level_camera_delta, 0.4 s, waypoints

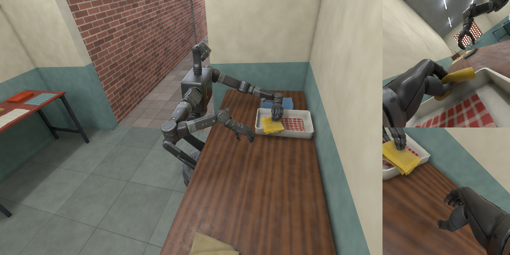R 218 833 983, 14 99 1, 96 -14 -22, 53, tips 15 13 124, 21 81 126, 4 81 125, -13 81 121, -28 83 109. L 470 887 1225, -27 68 -68, 22 74 64, 5, tips 19 -40 124, 21 -61 126, 4 -59 125, -12 -54 122, -27 -56 109. Base. Camera 986, -8 58 81, 99 13 0

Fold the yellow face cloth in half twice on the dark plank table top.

R501501501500500500501t500500500i500500500m500499500r500499500l500500499 L504516510495500502495t498486495i500509497m501505498r500499500l500499500 B501500500
